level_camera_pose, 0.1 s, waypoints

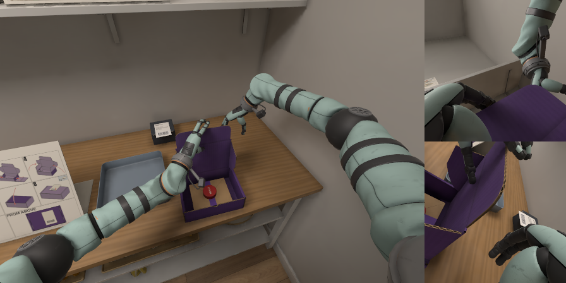R 91 454 566, 13 99 -3, -97 13 21, 46, tips 13 8 105, 18 66 105, 3 67 106. L -25 411 491, 38 34 86, -14 94 -31, 81, tips 13 11 103, 18 -88 105, 3 -89 105. Base. Head -17 40. Camera 1510, 0 66 75, 100 -1 0
R523613392513599497403513521046t500500500i500500500m500500500 L494603373538534586486594469081t500500500i500500500m500500500 B500500500 E500500

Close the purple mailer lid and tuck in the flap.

R523613392513599497403513521034t500509500i500495500m500495500 L495605370538535586485594468081i500499500 B500499500 E501500
